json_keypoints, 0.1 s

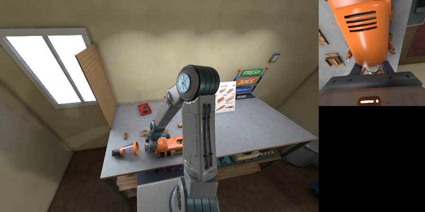R 387 137 843, 1 26 -97, -100 6 0, 51. Base. Head -10 40. Camera 7 137 1528, 75 -13 -64, -17 -99 0
{"arm": {"points": [385.7, 106.7, 959.4, 422.8, 135.4, 843.4, 351.8, 139.4, 843.5]}, "base": [0.0, 0.0, 0.000], "head": [-0.171, 0.701]}

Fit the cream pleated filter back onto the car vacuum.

{"arm": {"points": [385.9, 109.3, 959.3, 418.3, 138.0, 843.3, 357.2, 141.9, 843.4]}, "base": [0.0, 0.0, -0.001], "head": [-0.172, 0.701]}
